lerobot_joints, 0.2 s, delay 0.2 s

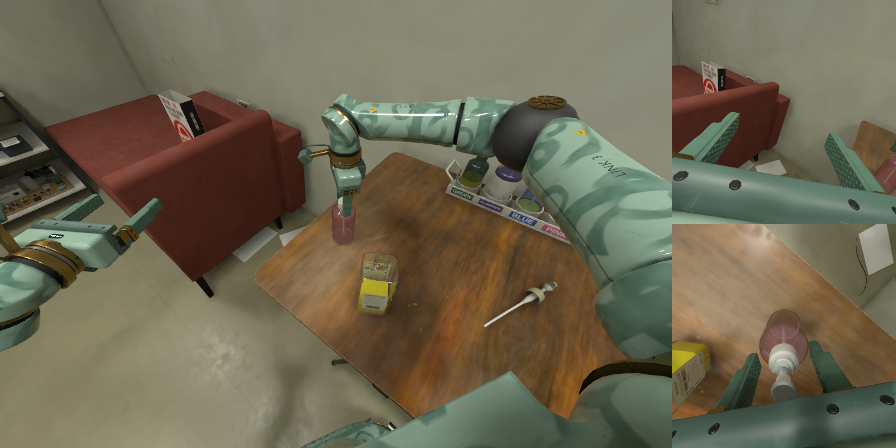R joints 99 31 -99 76 -118 97 114, 586 -200 134, -1 0 -100, 99 -15 -1, 56. L joints 72 67 -80 122 -8 -35 -79, 587 215 260, 90 -42 -13, -42 -91 -2, 100. Torso joints 272. Base. Head -20 48. Camera 168 -27 555, 63 -23 -74, -34 -94 0
{"right_j1.pos": 99.3, "right_j2.pos": 31.4, "right_j3.pos": -99.4, "right_j4.pos": 76.4, "right_j5.pos": -117.7, "right_j6.pos": 96.7, "right_j7.pos": 114.2, "right_grip.pos": 51, "left_j1.pos": 71.6, "left_j2.pos": 67.5, "left_j3.pos": -79.6, "left_j4.pos": 122.5, "left_j5.pos": -7.6, "left_j6.pos": -35.0, "left_j7.pos": -79.2, "left_grip.pos": 91, "t1.pos": 271.8, "forward.pos": 0.0, "left.pos": 0.0, "turn_left.pos": 0.0, "pan.pos": -20.0, "tilt.pos": 48.0}

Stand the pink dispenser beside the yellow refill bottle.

{"right_j1.pos": 99.2, "right_j2.pos": 31.5, "right_j3.pos": -99.4, "right_j4.pos": 76.6, "right_j5.pos": -117.8, "right_j6.pos": 96.6, "right_j7.pos": 114.2, "right_grip.pos": 22, "left_j1.pos": 71.6, "left_j2.pos": 67.5, "left_j3.pos": -79.5, "left_j4.pos": 122.5, "left_j5.pos": -7.7, "left_j6.pos": -35.0, "left_j7.pos": -79.2, "left_grip.pos": 91, "t1.pos": 271.8, "forward.pos": 0.2, "left.pos": 0.2, "turn_left.pos": 0.0, "pan.pos": -19.9, "tilt.pos": 47.9}
